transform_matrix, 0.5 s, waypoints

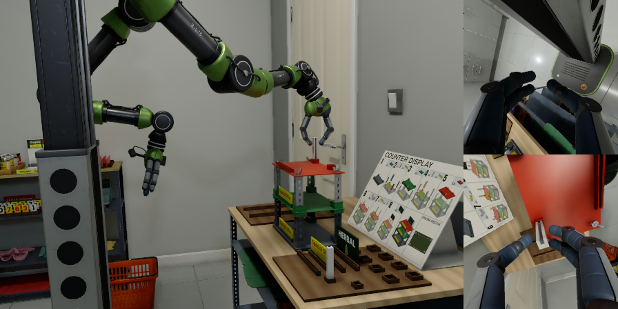R 656 152 316, -7 0 -100, -98 21 6, 24, tips 0 -21 145, 12 21 147, -12 19 147. L 75 132 196, -21 -64 -74, -24 77 -59, 17, tips 0 18 145, 12 -16 146, -12 -16 146. Base. Camera 107 -1148 474, 19 97 -14, 98 -19 -3
right matrix: -0.207 -0.976 -0.066 0.656 -0.978 0.208 0.003 0.152 0.011 0.065 -0.998 0.316; gripper: 0.024; thumb: 0.000 -0.021 0.145; index: 0.012 0.021 0.147; middle: -0.012 0.019 0.147
left matrix: -0.948 -0.240 -0.207 0.075 -0.055 0.768 -0.638 0.132 0.312 -0.594 -0.742 0.196; gripper: 0.017; thumb: 0.000 0.018 0.145; index: 0.012 -0.016 0.146; middle: -0.012 -0.016 0.146
base: 0.000 0.000 0.000

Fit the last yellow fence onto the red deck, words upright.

right matrix: -0.207 -0.976 -0.066 0.656 -0.978 0.208 0.003 0.151 0.011 0.065 -0.998 0.347; gripper: 0.026; thumb: 0.000 -0.022 0.145; index: 0.012 0.020 0.147; middle: -0.012 0.020 0.147
left matrix: -0.949 -0.240 -0.207 0.075 -0.055 0.768 -0.638 0.132 0.312 -0.594 -0.741 0.196; index: 0.012 -0.017 0.147
